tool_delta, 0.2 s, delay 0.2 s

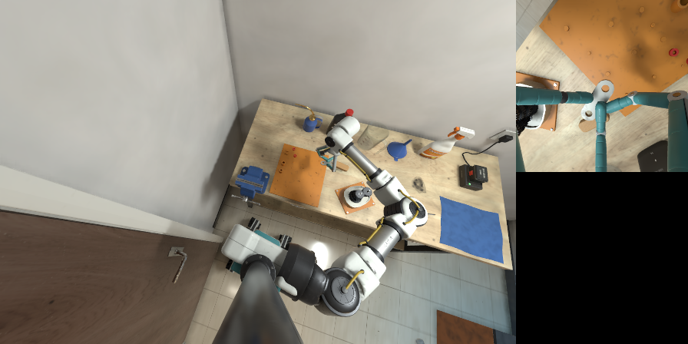R 356 970 421, 1 99 -10, 1 10 100, 8, tips 0 -20 166, 0 9 165, -1 -1 161. Base. Camera 1096, 0 93 36, 100 0 0

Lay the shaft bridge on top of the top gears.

R410431507506497480492t500510495i496488495m501501500 B500500500
